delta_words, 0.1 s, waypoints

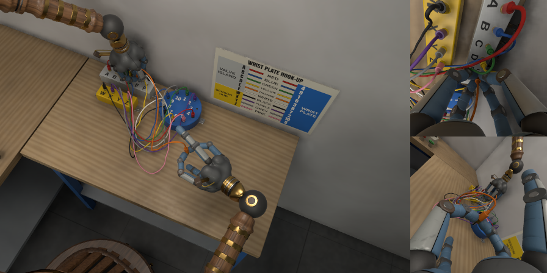R -17 1053 483, -72 18 67, 68 0 73, 7, tips 0 -13 161, 121 0 175, 0 14 161, -115 0 177. L -217 1155 855, 18 98 5, -65 7 76, 8, tips 0 13 178, 15 0 179, 0 -14 178, -12 0 178. Base. Camera 1243, 4 89 45, 100 -5 0

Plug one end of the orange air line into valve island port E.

R near 1 close 7t500508494i500500500m500488491r499500500 L right 2 down 11 away 1 tipaway 0 close 8t500486491i478500487m499521487r521500486 B500500500
